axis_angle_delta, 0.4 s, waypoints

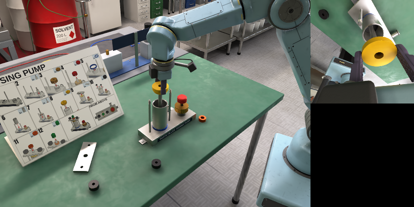R 564 166 213, -1 0 -100, 70 -72 0, 56. Base. Camera 241 816 693, 38 -71 -59, -88 -48 0

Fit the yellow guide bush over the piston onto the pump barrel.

position: 0.0 -0.1 -5.1; rotation: -0.96 -0.17 0.24 0.1; gripper: 4.2
base: 0.0 0.0 0.0
